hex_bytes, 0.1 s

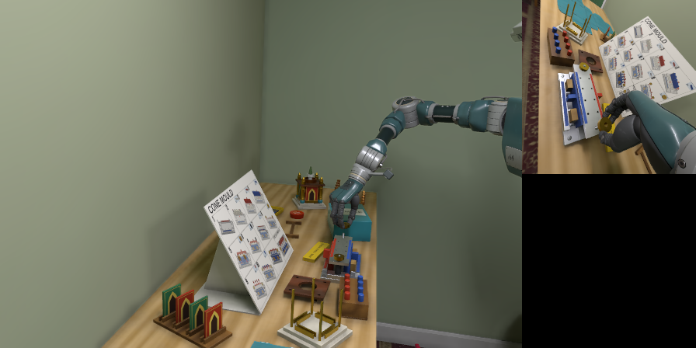R 282 503 1435, 0 100 0, -82 0 -57, 21, tips 15 27 124, 24 64 125, 6 61 125, -10 43 56, -22 42 51. Base. Camera 617, 1 24 97, 100 -3 0

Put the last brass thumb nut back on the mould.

7FD7FF82F800800800EFD800800800800800800800800800800800800800800800800800800
